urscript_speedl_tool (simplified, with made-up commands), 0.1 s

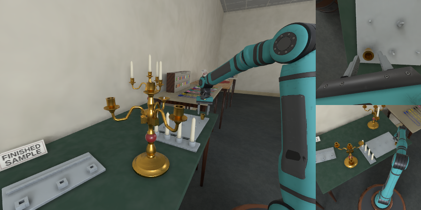R 338 349 1006, 0 100 0, -97 0 23, 53. Base. Camera 411, 0 28 96, 100 -1 0

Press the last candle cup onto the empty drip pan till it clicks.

speedl(in_tool([-0.001, -0.002, 0.046, 0.00, 0.00, 0.00]), a=5)
rq_move(132)
set_base([0.000, 0.000, 0.00])
